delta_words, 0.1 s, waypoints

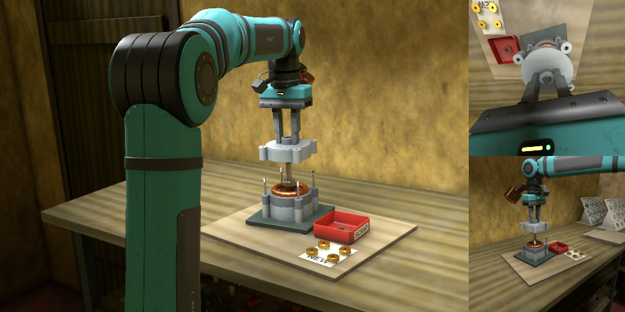R 100 303 1236, 0 100 0, -85 0 52, 29. Camera 509, -2 26 96, 100 7 0

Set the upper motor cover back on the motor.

R left 1 down 5 tipaway 0 close 29
